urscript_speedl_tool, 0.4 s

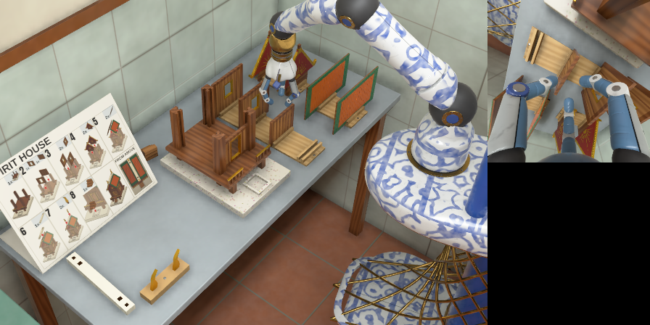R 107 1235 1492, 0 100 -1, -76 1 65, 40, tips 0 -28 147, 24 14 146, -24 14 147. Base. Camera 1408, 0 71 70, 100 0 0

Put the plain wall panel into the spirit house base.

speedl(in_tool([-0.030, -0.003, 0.074, 0.00, 0.00, 0.00]), a=5)
rq_move(182)
set_thumb([0.000, 0.000, 0.000])
set_index([0.000, 0.000, 0.000])
set_middle([0.000, 0.000, 0.000])
set_base([0.000, 0.000, 0.000])
